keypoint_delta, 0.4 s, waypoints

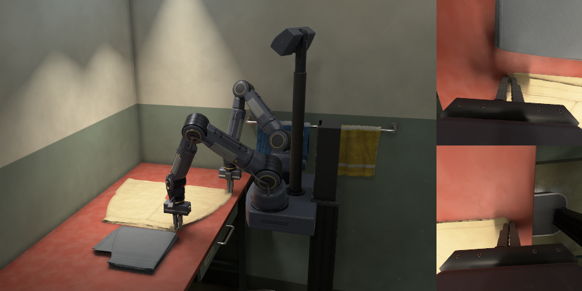R 48 934 2051, -1 100 0, 96 0 -28, 2. L -192 933 1670, 0 100 0, -96 0 28, 8. Base. Camera 1768, -1 32 95, 100 2 0

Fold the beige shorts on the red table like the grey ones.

R498503501504499499495499502 L498503500503499499495499502 B500500500
